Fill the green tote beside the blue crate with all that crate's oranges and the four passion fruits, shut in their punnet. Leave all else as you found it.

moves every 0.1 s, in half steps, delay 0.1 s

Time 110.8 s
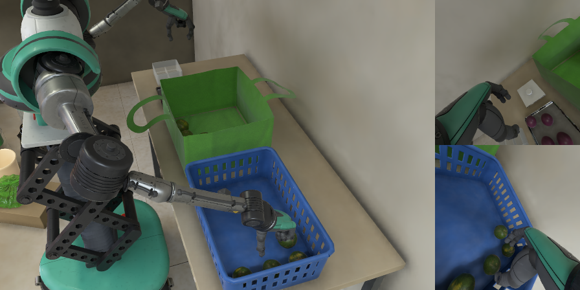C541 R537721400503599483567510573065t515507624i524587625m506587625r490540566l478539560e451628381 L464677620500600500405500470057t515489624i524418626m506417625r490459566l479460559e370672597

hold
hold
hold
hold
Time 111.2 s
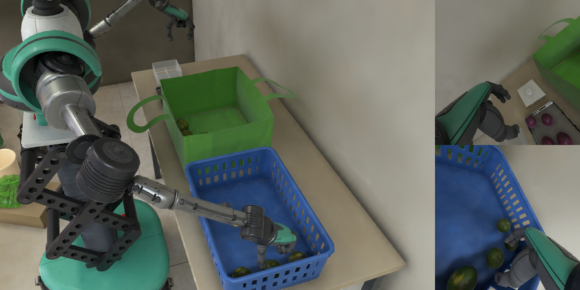C541 R537723398503599483567510573065t515507624i524587625m506587625r490540566l478539560e451629382 L464677620500600500405500470057t515489624i524418626m506417625r490459566l479460559e370672597

R506538500e521514516
R510574498
R508574500
R501554499
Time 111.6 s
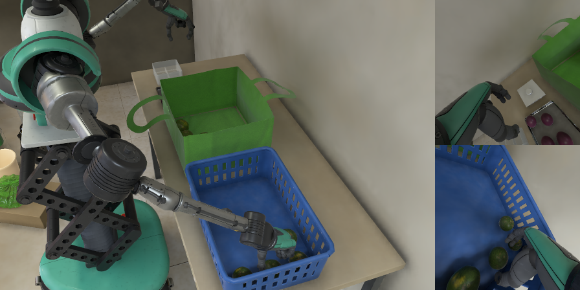C541 R539733398503599483567510573065t515507624i524587625m506587625r490540566l478539560e456635386 L464677620500600500405500470057t515489624i524418626m506417625r490459566l479460559e370672597

R500526500
R500508500
R500500500
Rt500504500i500497500m500497500
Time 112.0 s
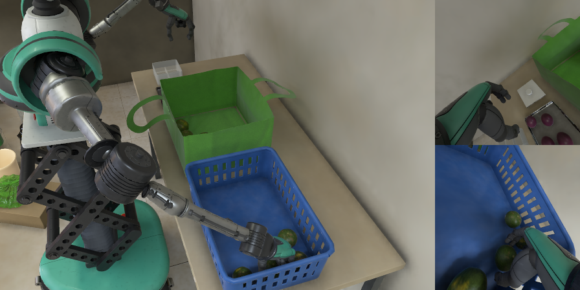C541 R539738398503599483567510573065t515507624i524587625m506587625r490540566l478539560e457637388 L464677620500600500405500470057t515489624i524418626m506417625r490459566l479460559e370672597

Rt500509500i500492500m500492500
Rt500513500i500488500m500488500
Rt500512500i500488500m500488500
Rt499500500i500501500m500501500
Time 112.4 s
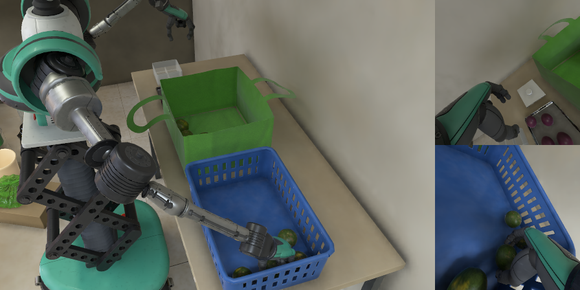C541 R539738398503599483567510573051t515514624i524580625m506580625r490540566l478539560e457637388 L464677620500600500405500470057t515489624i524418626m506417625r490459566l479460559e370672597

Rt500507499i499500499m500499499r500500499l500500499
Rt501514498i499497499m500496498r500500497l501500497
Rt501516497i499493499m500493498
R500496503t501517497i499490499m500490498r500500497
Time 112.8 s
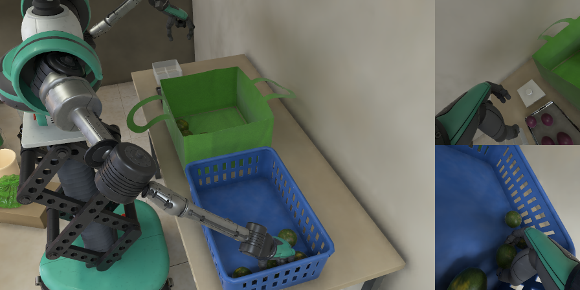C541 R539738398503599483567510573048t515516624i524579625m506580625r490540564l479539558e457637388 L464677620500600500405500470057t515489624i524418626m506417625r490459566l479460559e370672597

R496478513m500489498r500500497l501500498
R493456526l500500498
R487444550r500500497l500500498
R482440573r500500497l500500498
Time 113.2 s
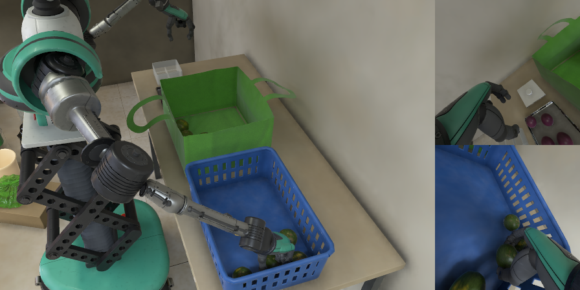C541 R538732402503598483567510573046t515517624i523577625m506578625r491540561l479539555e454631384 L464677620500600500405500470057t515489624i524418626m506417625r490459566l479460559e370672597

R477440587
R476444592r499501498l500501498
R476448594
R476450594
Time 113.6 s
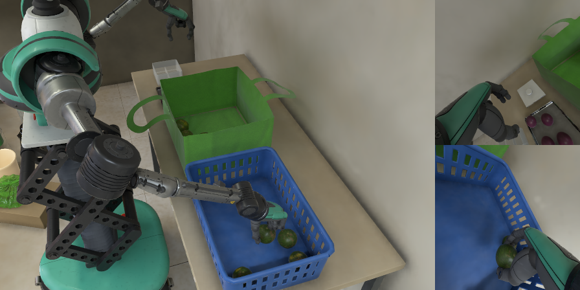C541 R533720421504598483567510573046t515517624i523577625m506578625r490541558l479540553e451626381 L464677620500600500405500470057t515489624i524418626m506417625r490459566l479460559e370672597

R476452594r500501499l500501498e504488501
R474454596e514486508
R475454599501500501500e519492512
R475454599i500492499r500501499
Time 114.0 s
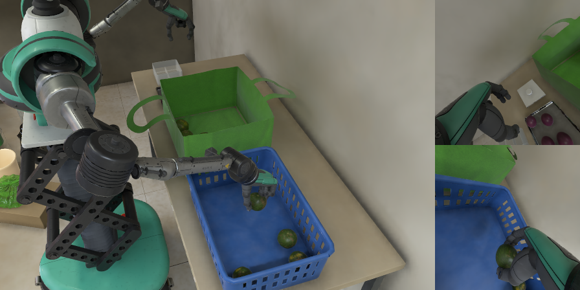C541 R528711438504598483567510573046t516517624i523577625m506578625r490541557l478541551e452623381 L464677620500600500405500470057t515489624i524418626m506417625r490459566l479460559e370672597

R475454599502500504500
R477452596504500504500
R477452596504500504500
R474450596504500504500
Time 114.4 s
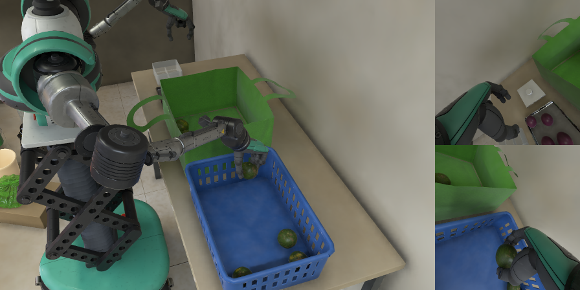C541 R522700462501599485567510573046t515517624i524577625m507578625r490542556l478541551e459623387 L464677620500600500405500470057t515489624i524418626m506417625r490459566l479460559e370672597

R474448596504500504500e540488536
R476448594506502505500
R476448594505502507500
R477452596503500506500
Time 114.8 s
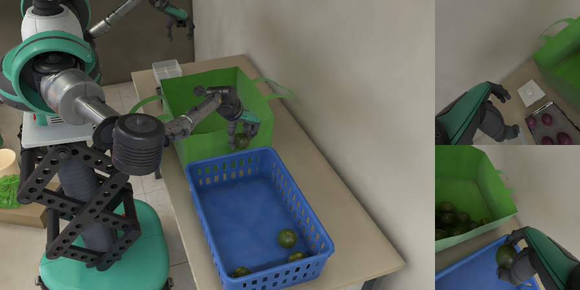C541 R517690482498599488567510573046t515517624i524577625m507578625r490542556l478541551e468621396 L464677620500600500405500470057t515489624i524418626m506417625r490459566l479460559e370672597

R477460599504500504500
R478474601504500504500e544492567
R478500601504500504500e543498575
R479526597e537512578
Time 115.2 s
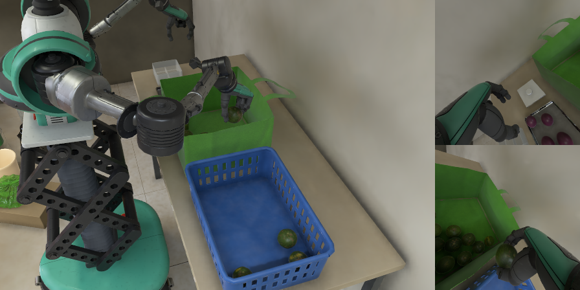C541 R512683503495599490567511574046t515517624i524577625m507578625r490542556l478541551e478620410 L464677620500600500405500470057t515489624i524418626m506417625r490459566l479460559e370672597

R478552589503500503500e530526579
R481566583
R483580572
R484586564
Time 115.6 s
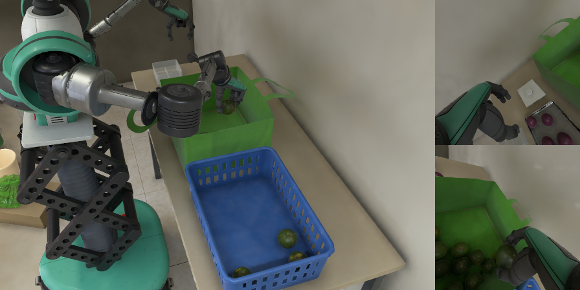C541 R507694522492599491567511574046t515517624i524577625m507578625r490542556l478541551e483627427 L464677620500600500405500470057t515489624i524418626m506417625r490459566l479460559e370672597

R488594554
R489598547e497550560
R490602537e491550554
R493602529e486552547
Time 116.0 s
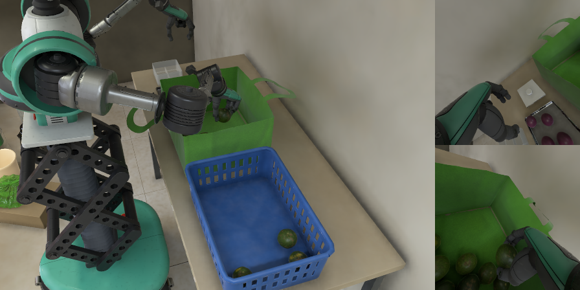C541 R505714534492599492567511574046t515517624i524577625m507578625r490542556l478541551e482637441 L464677620500600500405500470057t515489624i524418626m506417625r490459566l479460559e370672597

R497596519e483550539
R499586510t501513498i499494499m499493499e483546530
R500568503t500504500i500498500m500498500e484536521
R499550499t500499500i500501500m500501500e488526513
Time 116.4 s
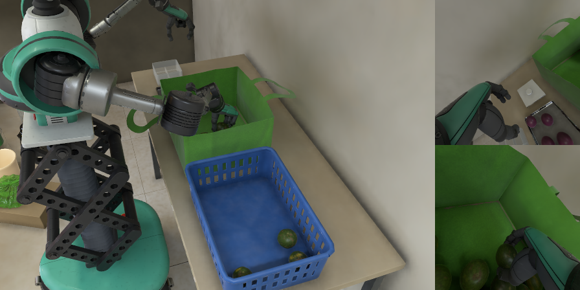C541 R504732538492599492567511574046t516517624i524577625m507578625r490542556l478541551e480645447 L464677620500600500405500470057t515489624i524418626m506417625r490459566l479460559e370672597

R501524499t500499500i500501500
R500508497t500499500i500502500m500502500
Rt500498500i500502500m500502500
Rt500496500i500505500m500504500r500499501l500499501
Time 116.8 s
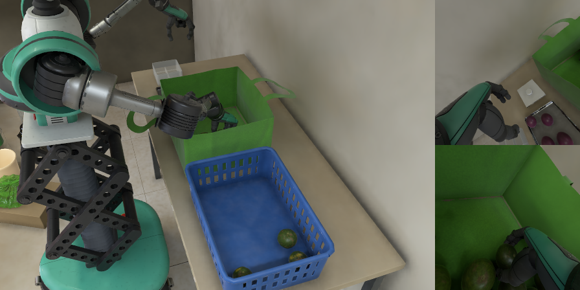C541 R504739538493599492567511574051t515514624i524579625m507581625r490542556l478541551e478649449 L464677620500600500405500470057t515489624i524418626m506417625r490459566l479460559e370672597

Rm500504500r500497503l501498503
R500500500m500502500r500498506l500498505
hold
Rm500499500l500500502
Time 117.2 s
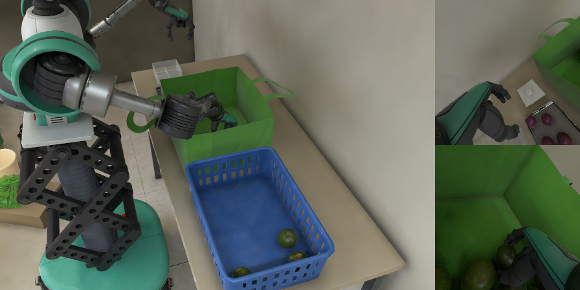C541 R504739538493599492567511574058t515511624i524583625m507584625r490540559l479539554e478649449 L464677620500600500405500470057t515489624i524418626m506417625r490459566l479460559e370672597

R501480499i499500500r500500502l500501503
R501446496r500500502
R502414491t500496500i500504500m500504500r500500502
R501398484i500504500r500500502l501500501e520446461
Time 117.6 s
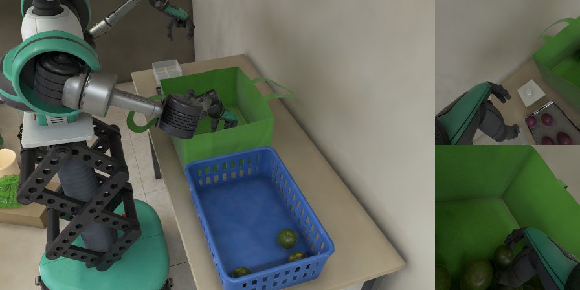C541 R504731538493599492567510574058t515510624i524584625m507584625r490540564l478540558e480644445 L464677620500600500405500470057t515489624i524418626m506417625r490459566l479460559e370672597

R503394473r500500502e518440454
R504394463l501500501e515440446
R505400450l500499501e507446436
R506406440e500450429
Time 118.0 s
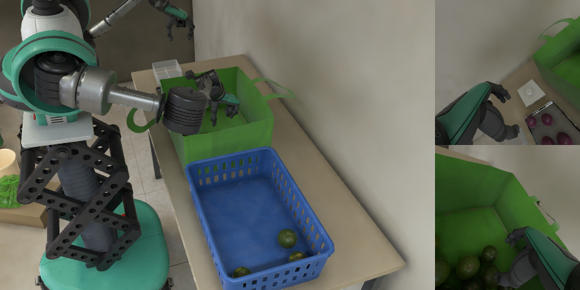C541 R505712532494600492567510574066t515507624i524587625m507587625r490540565l479540559e483634437 L464677620500600500405500470057t515489624i524418626m506417625r490459566l479460559e370672597

R510412430e492450425
R509422419
R510430412
R513442403499502501500
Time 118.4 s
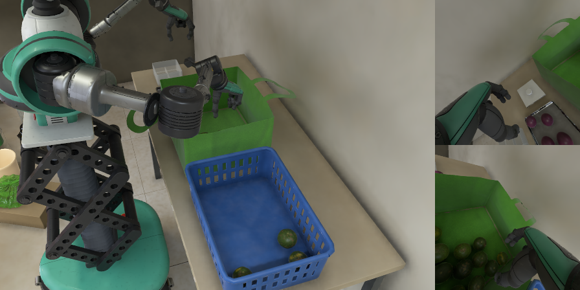C541 R506693518494600492567510574066t515506624i524587625m507588625r490540566l478539559e481624420 L464677620500600500405500470057t515489624i524418626m506417625r490459566l479460559e370672597

R515460397496504502500
R517476393493508502500
R518494392489514500500e456486433
R516512390487518499500e458490445
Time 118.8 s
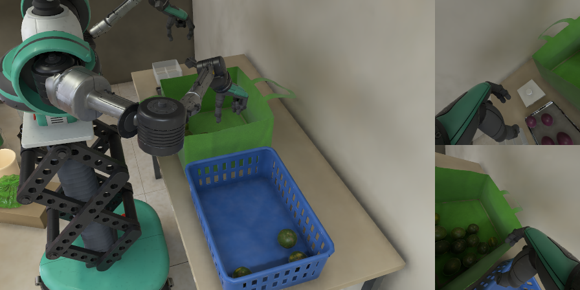C541 R510684494493599490570512570066t515506624i524587625m507588625r490540566l478539559e471620399 L464677620500600500405500470057t515489624i524418626m506417625r490459566l479460559e370672597

R515524392486518501500
R514532393486518501500
R513536398486516501500
R511538396489514500500
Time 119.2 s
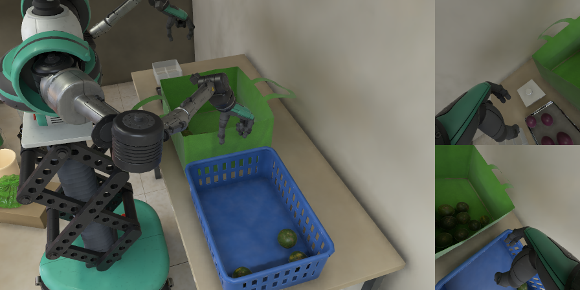C541 R513689471491598481579518558066t515506624i524587625m507588625r490540566l478539559e461620388 L464677620500600500405500470057t515489624i524418626m506417625r490459566l479460559e370672597

R510536395492510500500
R508534393
R508534393499502499500
R509534392
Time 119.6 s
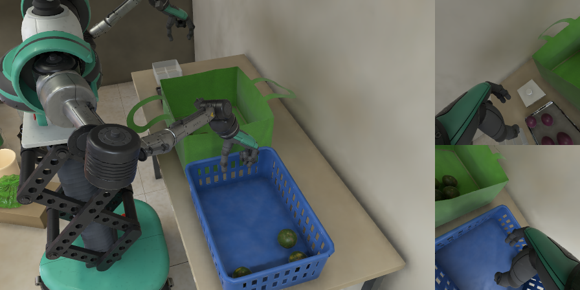C541 R515696451490597477582521553066t515506624i524587625m507588625r490540566l478539559e452621382 L464677620500600500405500470057t515489624i524418626m506417625r490459566l479460559e370672597

R509534392
R508534393
R505536394
R505536394
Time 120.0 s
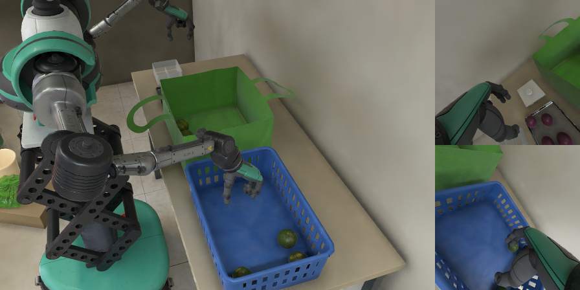C541 R517703428490597477583521553066t515506624i524587625m507588625r490540566l478539559e441621375 L464677620500600500405500470057t515489624i524418626m506417625r490459566l479460559e370672597

R507538395
R508542396
R507552403
R506564413
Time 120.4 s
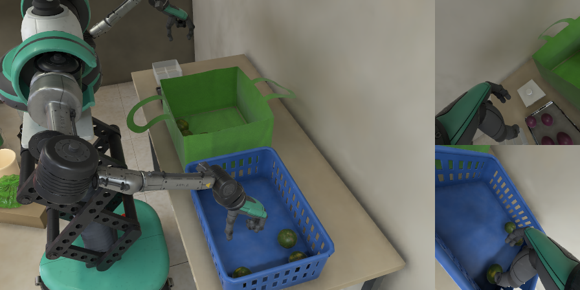C541 R518712406490597478583520553066t515506624i524587625m507588625r490540566l478539559e436620373 L464677620500600500405500470057t515489624i524418626m506417625r490459566l479460559e370672597

R504554439
R502526472
hold
R499498501
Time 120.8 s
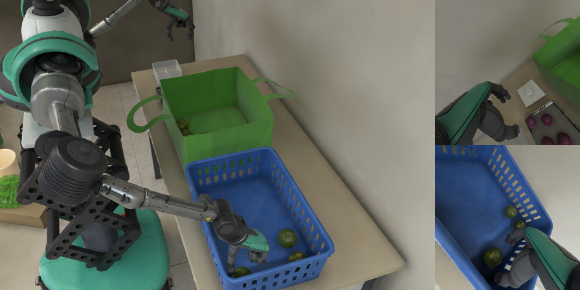C541 R519722392490597478583521552066t515506624i524587625m507588625r490540566l478539559e438622374 L464677620500600500405500470057t515489624i524418626m506417625r490459566l479460559e370672597

hold
R500520500
R501558501
R499576501
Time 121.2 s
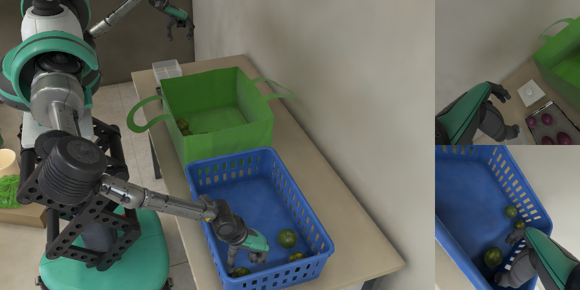C541 R519725392490597478583520552066t515506624i524587625m507588625r490540566l478539559e441623376 L464677620500600500405500470057t515489624i524418626m506417625r490459566l479460559e370672597

R499564501
R500538500
R499516499
hold
